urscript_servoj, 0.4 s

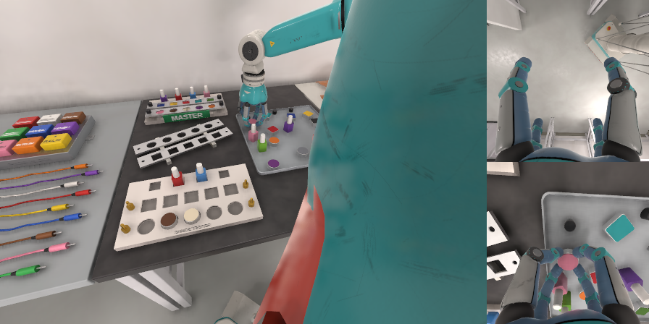R joints 11 65 -30 81 -113 69 6, 361 -550 32, 1 0 -100, -100 -2 -1, 25, tips 0 -18 123, 19 0 122, 0 20 123, -20 0 123. L joints 92 99 -61 105 -64 111 -57, 349 442 526, 0 0 -100, 0 -100 0, 126, tips 0 73 123, 73 0 123, 0 -73 123, -73 0 123. Torso joints 500. Base. Head -60 45. Camera 117 -71 376, 35 -61 -71, -87 -50 0
servoj([0.1960, 1.1285, -0.5236, 1.4054, -1.9716, 1.1959, 0.0997]) # right
rq_move(205) # right
set_thumb([0.000, -0.018, 0.123]) # right
set_index([0.019, 0.000, 0.122]) # right
set_middle([0.000, 0.020, 0.123]) # right
set_ring([-0.020, 0.000, 0.123]) # right
servoj([1.6113, 1.7269, -1.0591, 1.8274, -1.1237, 1.9445, -0.9971]) # left
rq_move(0) # left
set_thumb([0.000, 0.073, 0.123]) # left
set_index([0.073, 0.000, 0.123]) # left
set_middle([0.000, -0.073, 0.123]) # left
set_ring([-0.073, 0.000, 0.123]) # left
set_torso([0.500])
set_base([0.000, 0.000, 0.0000])
set_head([-1.0469, 0.7839])

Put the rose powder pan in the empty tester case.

servoj([0.1873, 1.2073, -0.4951, 1.6179, -1.9562, 1.2863, 0.2537]) # right
rq_move(234) # right
set_thumb([0.000, 0.004, 0.109]) # right
set_index([-0.011, 0.000, 0.103]) # right
set_middle([0.000, -0.012, 0.103]) # right
set_ring([0.010, 0.000, 0.104]) # right
servoj([1.6114, 1.7263, -1.0590, 1.8264, -1.1239, 1.9448, -0.9976]) # left
set_base([0.000, 0.000, 0.0002])
